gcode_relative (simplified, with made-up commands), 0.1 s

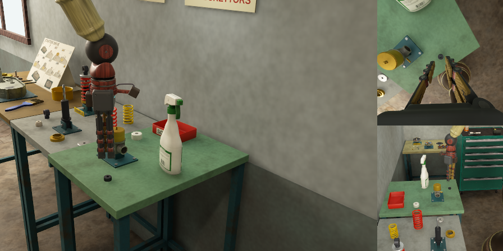R 568 -116 101, 1 0 -100, -54 -84 0, 30. Camera 140 -963 539, 61 71 -36, 77 -64 5

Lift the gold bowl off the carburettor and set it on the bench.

G91 G1 X7.8 Y9.8 Z15.9 A-1.4 B-2.3 C0.5 S67.3
